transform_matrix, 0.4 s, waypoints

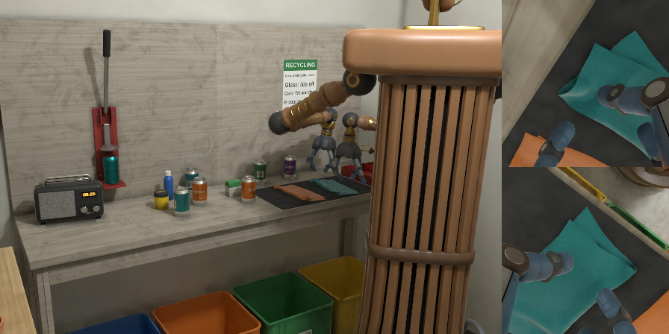R 495 253 75, 0 0 -100, -52 86 0, 41, tips 0 -30 179, 146 0 157, 0 31 179, -146 0 158. L 631 387 73, -10 12 -99, 50 -85 -15, 42, tips 0 31 179, 144 0 159, 0 -30 179, -146 0 158. Base. Camera -1853 336 739, 95 16 -26, 17 -99 1
right matrix: -0.857 -0.515 0.002 0.495 -0.515 0.857 0.004 0.253 -0.003 0.002 -1.000 0.075; gripper: 0.041; thumb: 0.000 -0.030 0.179; index: 0.146 0.000 0.157; middle: 0.000 0.031 0.179; ring: -0.146 0.000 0.158
left matrix: 0.858 0.505 -0.099 0.631 0.514 -0.850 0.118 0.387 -0.025 -0.152 -0.988 0.073; gripper: 0.042; thumb: 0.000 0.031 0.179; index: 0.144 0.000 0.159; middle: 0.000 -0.030 0.179; ring: -0.146 0.000 0.158
base: 0.000 0.000 0.000

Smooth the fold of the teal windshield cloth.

right matrix: -0.855 -0.519 0.000 0.495 -0.519 0.855 -0.001 0.253 0.000 -0.001 -1.000 0.075; index: 0.146 0.000 0.158
left matrix: 0.858 0.504 -0.096 0.631 0.512 -0.851 0.117 0.387 -0.023 -0.150 -0.988 0.059; gripper: 0.041; index: 0.146 0.000 0.158
base: 0.000 0.000 -0.001
